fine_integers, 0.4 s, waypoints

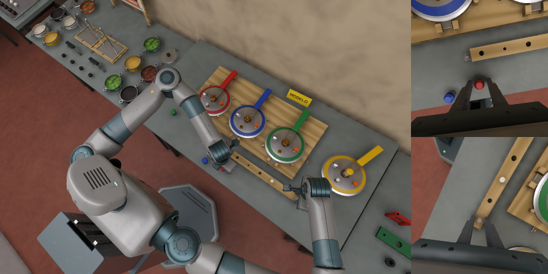R 485 -478 882, 0 0 -100, 94 34 0, 29. L 403 -137 873, 1 -1 -100, -4 -100 1, 44. Base. Camera 216 -345 1961, 22 32 -92, 61 -78 -12
48465,-47797,88198,-18029,-25677,-1,2891,40276,-13661,87289,31352,-688,122,4394,0,0,0

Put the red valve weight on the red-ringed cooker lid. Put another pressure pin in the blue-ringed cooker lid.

48437,-47802,87911,-18037,-25686,-12,2891,40231,-13662,86981,31341,-701,137,4394,2,3,-4
